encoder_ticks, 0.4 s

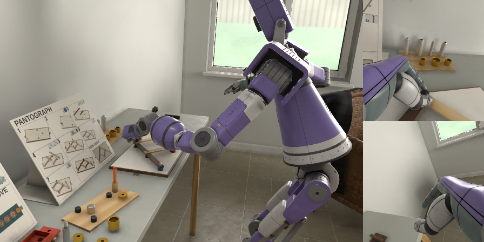R joints -41 56 48 131 11 -45 135, 395 -483 1001, 79 21 -58, 25 -97 0, 19, tips 15 23 124, 15 71 126, 7 44 74, -10 40 66. L joints 54 30 -33 81 50 -40 46, 628 114 875, 15 -69 -71, -98 -21 0, 5, tips 17 -32 125, 16 -59 126, 7 -45 63, -10 -43 55. Torso joints 459. Base. Camera -103 1367 1422, 36 -88 -30, -92 -39 4
1578,2680,2594,3538,2169,1535,3581,19,15,23,124,15,71,126,7,44,74,-10,40,66,2663,2384,1672,2969,2614,1589,2576,5,17,-32,125,16,-59,126,7,-45,63,-10,-43,55,459,0,0,2048

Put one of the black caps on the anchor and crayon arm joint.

1579,2681,2593,3538,2169,1535,3582,19,15,23,124,15,71,125,7,43,73,-10,40,66,2663,2382,1672,2964,2615,1593,2573,0,18,-47,120,19,-43,120,7,-45,63,-10,-43,55,459,0,0,2048
